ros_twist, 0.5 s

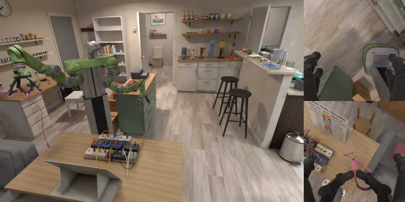R 527 -589 1397, 32 -8 -95, -25 -97 0, 126, tips 18 -83 142, 18 82 143, -18 10 145, -18 -8 143. L 363 384 941, 0 0 -100, 0 -100 0, 126, tips 18 74 147, 18 -74 147, -18 -74 147, -18 74 147. Base. Camera 1822 -496 1775, -75 51 -43, 58 81 -4

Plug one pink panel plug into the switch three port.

right_twist: {linear: {x: 0.000, y: 0.000, z: 0.000}, angular: {x: 0.00, y: 0.00, z: 0.00}}
right_gripper: {position: 0.126}
right_thumb: {thumb_x: 0.000, thumb_y: 0.000, thumb_z: 0.000}
right_index: {index_x: 0.000, index_y: 0.000, index_z: 0.000}
right_middle: {middle_x: 0.000, middle_y: 0.000, middle_z: 0.000}
right_ring: {ring_x: 0.000, ring_y: 0.000, ring_z: 0.000}
left_twist: {linear: {x: 0.000, y: 0.000, z: 0.000}, angular: {x: 0.00, y: 0.00, z: 0.00}}
left_gripper: {position: 0.126}
left_thumb: {thumb_x: 0.000, thumb_y: 0.000, thumb_z: 0.000}
left_index: {index_x: 0.000, index_y: 0.000, index_z: 0.000}
left_middle: {middle_x: 0.000, middle_y: 0.000, middle_z: 0.000}
left_ring: {ring_x: 0.000, ring_y: 0.000, ring_z: 0.000}
cmd_vel: {linear: {x: 0.000, y: 0.000}, angular: {z: 0.000}}
